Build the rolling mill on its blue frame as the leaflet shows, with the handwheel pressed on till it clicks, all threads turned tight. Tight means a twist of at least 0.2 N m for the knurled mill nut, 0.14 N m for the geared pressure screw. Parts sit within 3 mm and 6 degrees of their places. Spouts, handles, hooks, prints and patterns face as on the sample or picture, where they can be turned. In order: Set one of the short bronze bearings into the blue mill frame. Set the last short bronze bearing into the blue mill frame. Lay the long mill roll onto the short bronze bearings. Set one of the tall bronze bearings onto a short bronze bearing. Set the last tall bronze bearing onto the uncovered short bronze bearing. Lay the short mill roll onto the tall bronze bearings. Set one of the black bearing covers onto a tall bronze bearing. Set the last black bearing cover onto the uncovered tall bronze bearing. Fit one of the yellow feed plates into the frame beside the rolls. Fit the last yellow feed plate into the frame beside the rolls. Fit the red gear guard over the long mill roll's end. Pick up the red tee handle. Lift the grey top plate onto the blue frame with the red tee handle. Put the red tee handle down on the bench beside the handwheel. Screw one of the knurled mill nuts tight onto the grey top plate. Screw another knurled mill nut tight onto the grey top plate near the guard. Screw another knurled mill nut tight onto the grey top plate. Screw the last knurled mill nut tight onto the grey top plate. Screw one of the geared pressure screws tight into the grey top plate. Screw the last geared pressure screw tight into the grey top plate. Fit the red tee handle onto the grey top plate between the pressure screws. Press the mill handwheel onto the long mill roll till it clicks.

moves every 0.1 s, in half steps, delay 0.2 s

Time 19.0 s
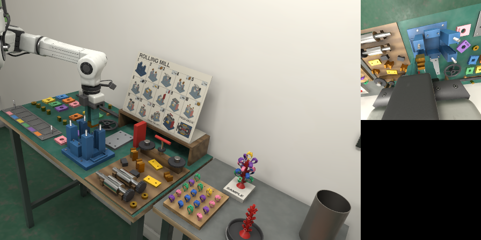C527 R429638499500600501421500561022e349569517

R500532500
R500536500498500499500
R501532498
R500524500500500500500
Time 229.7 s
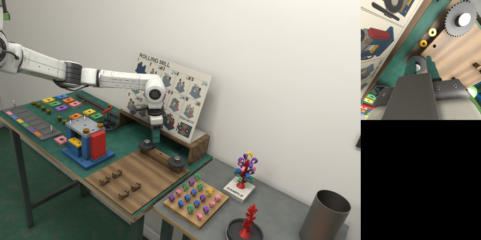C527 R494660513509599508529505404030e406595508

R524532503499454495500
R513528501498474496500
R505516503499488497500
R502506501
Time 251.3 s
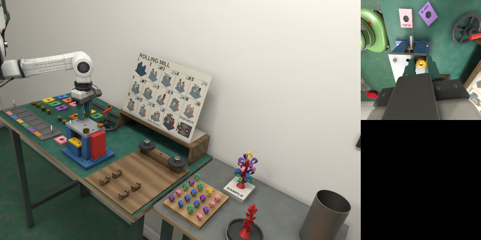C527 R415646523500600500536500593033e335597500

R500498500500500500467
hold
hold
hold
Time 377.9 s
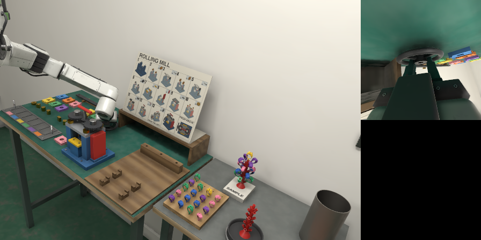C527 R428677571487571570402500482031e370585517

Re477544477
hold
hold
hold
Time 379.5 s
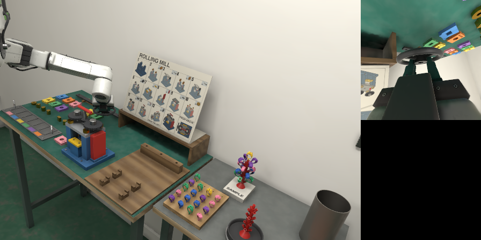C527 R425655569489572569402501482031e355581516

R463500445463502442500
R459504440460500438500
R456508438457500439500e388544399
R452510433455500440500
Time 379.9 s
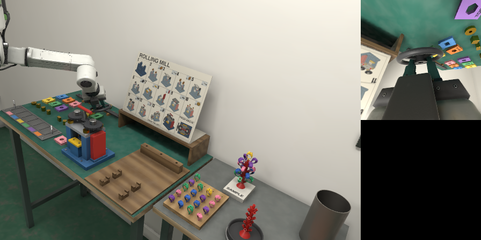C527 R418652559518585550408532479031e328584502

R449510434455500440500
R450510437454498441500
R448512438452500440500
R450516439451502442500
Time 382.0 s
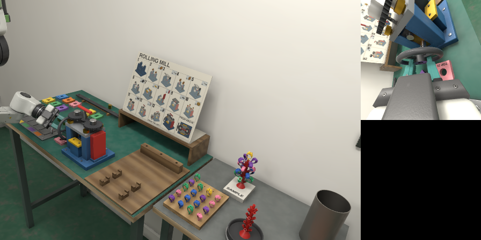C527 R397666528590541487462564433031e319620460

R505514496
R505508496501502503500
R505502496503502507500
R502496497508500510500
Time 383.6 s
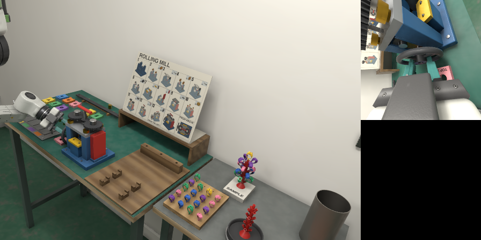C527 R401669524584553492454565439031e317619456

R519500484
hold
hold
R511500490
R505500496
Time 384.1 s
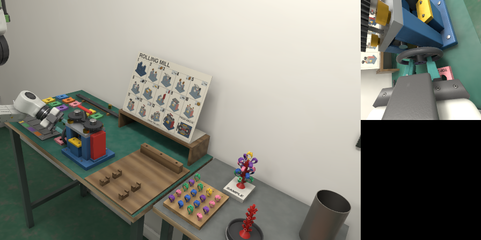C527 R401669524584554493454564439031e316619456

R497500501
R493500503
R492500505
hold
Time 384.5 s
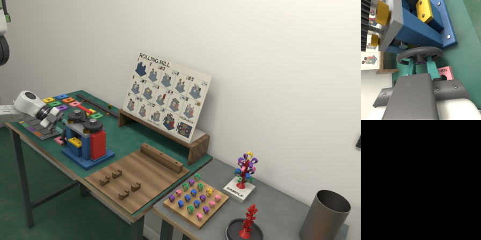C527 R401669524584553492454564439031e317619456

hold
hold
R501500498
R502500497
hold
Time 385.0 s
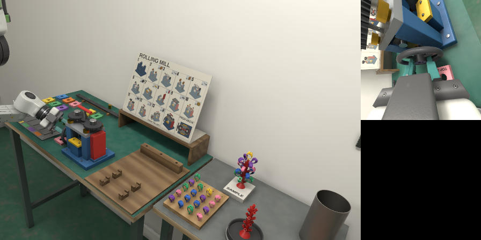C527 R401669525585553491454564439031e317619457

R502502497499500502513
hold
hold
hold
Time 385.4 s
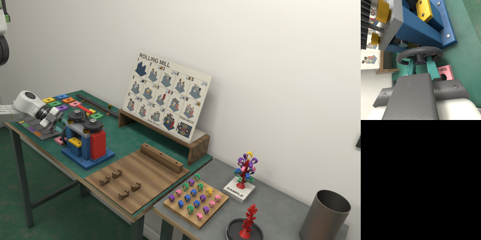C527 R401669525584553491453564439031e317619457

hold
hold
R497498501
R485490502e488490500
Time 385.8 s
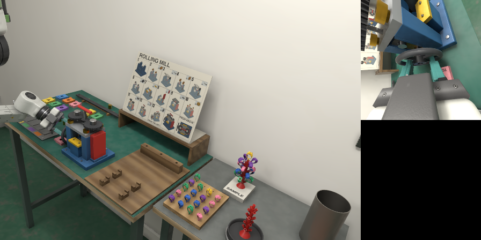C527 R401669524584553491453564439044e317619457

R469480505e480482498
R460470504e478480494
R460462504500500500516e476478493
R463450503e474474493
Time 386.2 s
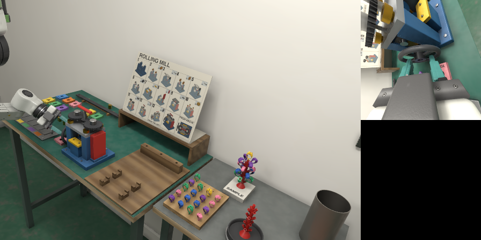C527 R397667525584553491453564439044e315618457

R467438504e472470497
R467428504e470466496
R469428505e472466497
R476442502e478472498
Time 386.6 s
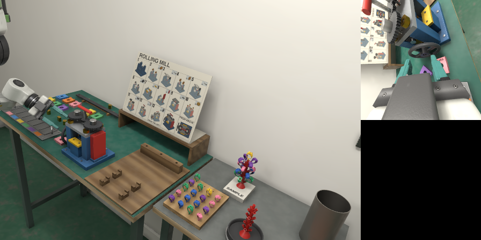C527 R389655526584554491453564439056e309612455

R486460501e485482498
R493480500e494490499
R497492501
hold
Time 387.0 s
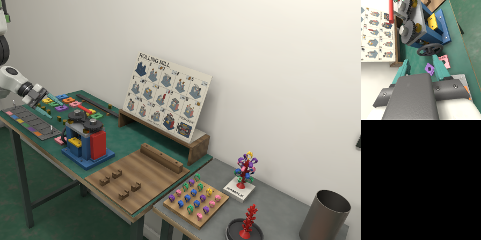C527 R384644526584554491453564439060e304606455

hold
hold
hold
hold
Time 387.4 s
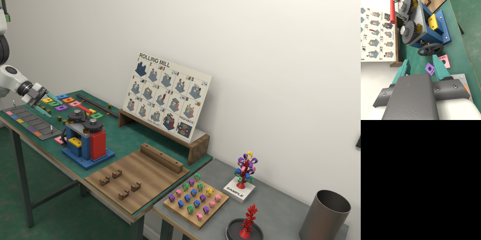C527 R384644526584553491453564439060e304606455

hold
hold
hold
hold
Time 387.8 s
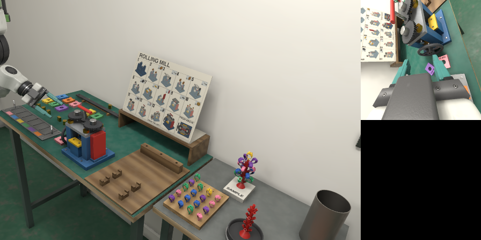C527 R384644526584553491453564439060e304606455

done
